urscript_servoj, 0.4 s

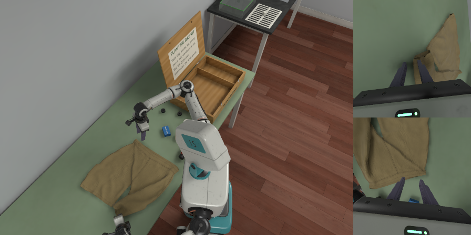R joints 119 64 -110 109 -78 87 7, 442 -309 192, 9 4 -99, 60 -80 2, 50. L joints 93 59 -117 111 -89 33 76, 478 166 32, 27 -49 -83, 41 -72 56, 37. Torso joints 342. Base. Camera 118 539 1621, 7 -58 -81, -99 -12 0
servoj([2.0733, 1.1186, -1.9133, 1.9104, -1.3677, 1.5128, 0.1136]) # right
rq_move(155) # right
servoj([1.6216, 1.0350, -2.0353, 1.9295, -1.5500, 0.5844, 1.3301]) # left
rq_move(180) # left
set_torso([0.342])
set_base([0.000, 0.000, 0.0000])

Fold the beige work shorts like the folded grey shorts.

servoj([2.0684, 1.1199, -1.9161, 1.9128, -1.3724, 1.5066, 0.1143]) # right
servoj([1.6161, 0.9713, -2.0407, 1.8972, -1.5661, 0.5619, 1.3725]) # left
set_torso([0.344])
set_base([0.000, 0.000, -0.0003])
